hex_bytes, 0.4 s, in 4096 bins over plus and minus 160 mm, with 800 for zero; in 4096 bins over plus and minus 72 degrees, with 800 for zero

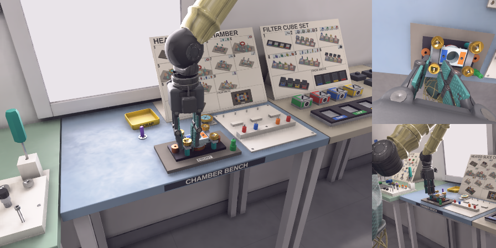R -6 371 603, 0 100 0, 98 0 20, 29. Base. Camera 440, -1 48 88, 100 2 0

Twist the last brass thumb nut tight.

8058038087FD80443CFFF800800800
